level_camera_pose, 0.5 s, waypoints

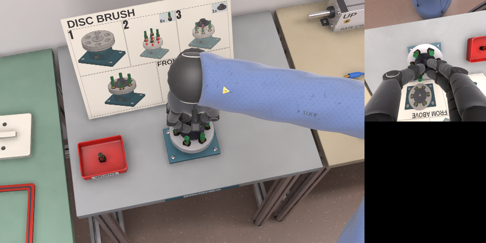R 18 1077 472, 0 100 0, -100 0 0, 4, tips 0 -12 177, 15 14 179, -15 15 178. Base. Camera 2098, -1 92 40, 100 1 0
R504769368500600500400500500004t500500500i500500500m500500500 B500500500

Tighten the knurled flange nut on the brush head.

R504770368500600500438500578000t500528484i500476488m500476489
